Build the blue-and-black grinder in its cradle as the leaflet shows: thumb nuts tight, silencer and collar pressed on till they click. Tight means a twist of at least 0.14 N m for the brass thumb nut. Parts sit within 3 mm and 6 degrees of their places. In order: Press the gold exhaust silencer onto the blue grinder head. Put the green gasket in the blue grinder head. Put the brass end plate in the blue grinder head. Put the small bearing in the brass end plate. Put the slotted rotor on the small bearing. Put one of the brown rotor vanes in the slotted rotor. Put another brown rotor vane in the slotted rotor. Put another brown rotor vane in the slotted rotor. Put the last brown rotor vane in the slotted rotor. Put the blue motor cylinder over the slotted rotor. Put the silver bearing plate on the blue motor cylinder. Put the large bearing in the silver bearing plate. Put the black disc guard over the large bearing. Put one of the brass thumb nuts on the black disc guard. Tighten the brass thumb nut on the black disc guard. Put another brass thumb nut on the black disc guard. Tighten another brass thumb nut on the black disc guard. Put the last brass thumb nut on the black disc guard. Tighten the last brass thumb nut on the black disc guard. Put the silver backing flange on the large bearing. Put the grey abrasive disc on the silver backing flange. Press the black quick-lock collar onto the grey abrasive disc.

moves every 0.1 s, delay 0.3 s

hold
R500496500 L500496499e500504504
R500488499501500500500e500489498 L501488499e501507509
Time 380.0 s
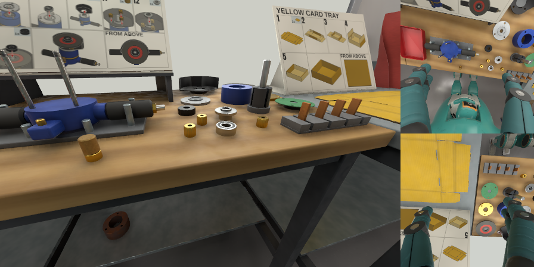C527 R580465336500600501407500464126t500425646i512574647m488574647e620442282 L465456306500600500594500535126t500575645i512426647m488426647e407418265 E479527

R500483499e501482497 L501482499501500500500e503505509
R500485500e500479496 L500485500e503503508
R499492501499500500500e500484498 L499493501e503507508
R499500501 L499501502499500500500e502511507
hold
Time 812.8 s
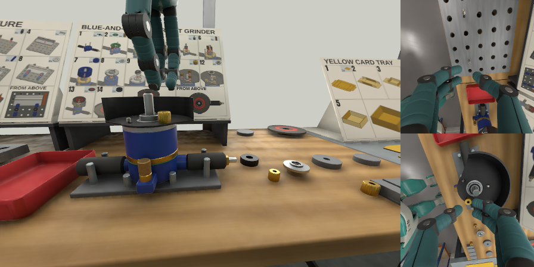C516 R483492301500600500519500598017t500483645i512517647m488516647e557436302 L376486281500600500507500600019t500519645i512482646m488482647e360442210 E494516

hold
hold
hold
R500505500502500500500
R501510499503500499500
R502511498503500498500e497497499
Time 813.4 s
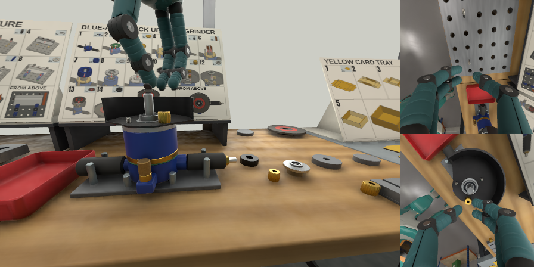C516 R483492301500600500544500590017t500483645i512517647m488516647e557434302 L376486281500600500507500600019t500519645i512482646m488482647e360442210 E494516

R501510499503500498500e497499500
R500506499e500499500
hold
hold
R500499500
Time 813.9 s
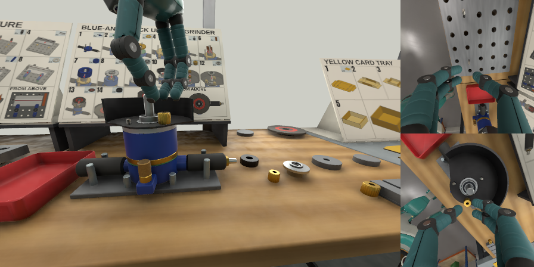C516 R483497301502600504544495590017t500483645i512517647m488516647e556435302 L376486281500600500507500600019t500519645i512482646m488482647e360442210 E494516

hold
hold
R500505500
R501509499
R501507499
hold
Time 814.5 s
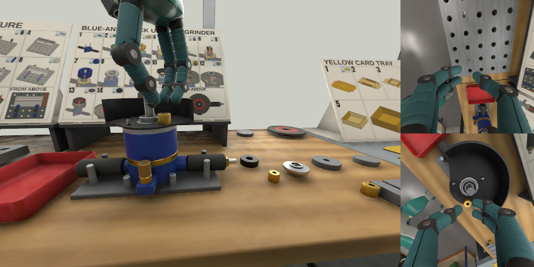C516 R483497300503600504544495590017t500483645i512517647m488516647e556434301 L376486281500600500507500600019t500519645i512482646m488482647e360442210 E494516

hold
R500504500
R500508500
R500510500
R500509500
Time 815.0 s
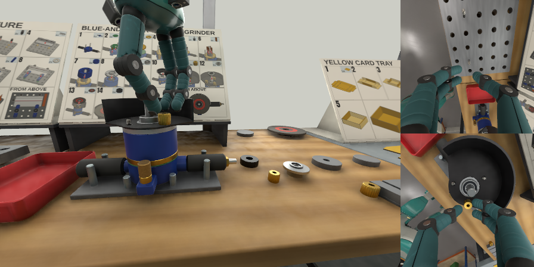C516 R483500300503600505544495590017t500483645i512517647m488516647e556436302 L376486281500600500507500600019t500519645i512482646m488482647e360442210 E494516

hold
R500501500
hold
hold
hold
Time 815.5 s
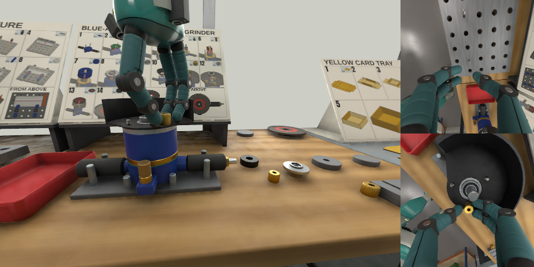C516 R483504300503600504544495590017t500483645i512517647m488516647e556438303 L376486281500600500507500600019t500519645i512482646m488482647e360442210 E494516

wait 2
Rt500501500i500498500m500498500
Rt500504500i500495500m500495500
Ri500495500
Rt500504500i500494500m500495500
Rt500499500i500499499m500495500
Rt500502499i500497499m500498499
Rt500512495i500490496m500491496
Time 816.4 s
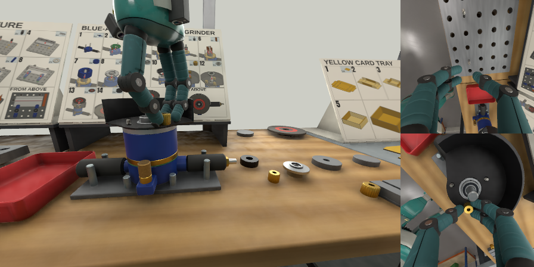C516 R483504300503600505544495590011t500486646i512514647m488512647e556438303 L376486281500600500507500600019t500519645i512482646m488482647e360442210 E494516

Rt500522489i500482492m500485492
Rt500527485i500478489m500481490
Rt500525486m500482491
Ri500478490m500483492
hold
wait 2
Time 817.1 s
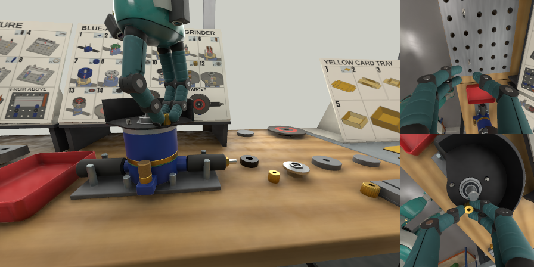C516 R483504300503600505544495590005t500488644i512512646m488508645e556438303 L376486281500600500507500600019t500519645i512482646m488482647e360442210 E494516

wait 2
R499500500500512500500
R499500500500523500500m500486493
R499500500500527500500
R499500501500526500500
R500500500500517500500
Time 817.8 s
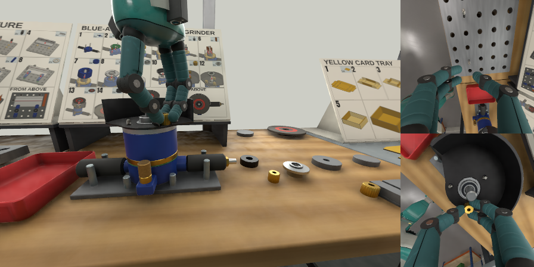C516 R483504300503600505550495586004t500488644i512512646m488507645e555438303 L376486281500600500507500600019t500519645i512482646m488482647e360442210 E494516

R500500500i500480490m500483492
hold
hold
R500500500500512500500
R500500500500523500500
